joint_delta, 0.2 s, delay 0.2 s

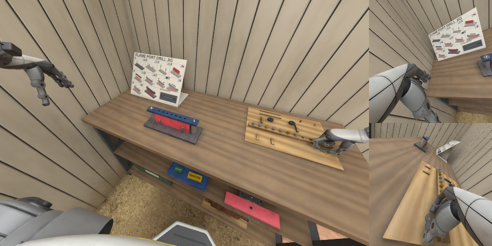R joints 71 81 -87 70 144 -60 -80, 615 -544 14, 0 0 -100, 43 90 0, 15, tips 16 28 122, 18 72 124, 7 47 80, -11 43 71. L joints -10 81 49 130 78 -102 45, 415 560 284, 0 0 -100, -94 -35 0, 104, tips 9 10 133, 25 -112 135, 6 -113 135, -11 -113 131. Torso joints 663. Base. Camera 134 19 516, 70 17 -69, 24 -97 0

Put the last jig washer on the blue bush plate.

R496497501497500501497489t501508500i500492500m500500500r500500499 L500501499500500500501500 B500500500
